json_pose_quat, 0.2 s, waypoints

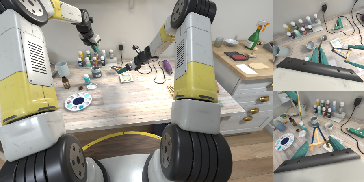R 780 -27 907, 49 61 -62, 78 -63 0, 83. L 843 139 1022, 48 -12 -87, -51 -85 -17, 6. Camera -50 -11 1411, 76 -10 -65, -13 -99 0
{"right": {"position": [0.780, -0.027, 0.907], "rotation": [0.185, -0.813, -0.388, -0.392], "gripper": 0.083}, "left": {"position": [0.843, 0.139, 1.022], "rotation": [0.013, -0.926, 0.276, -0.255], "gripper": 0.006}}

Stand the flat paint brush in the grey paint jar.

{"right": {"rotation": [0.189, -0.813, -0.384, -0.394], "gripper": 0.073}, "left": {"position": [0.918, 0.166, 1.014], "rotation": [-0.043, -0.935, 0.166, -0.311], "gripper": 0.000}}
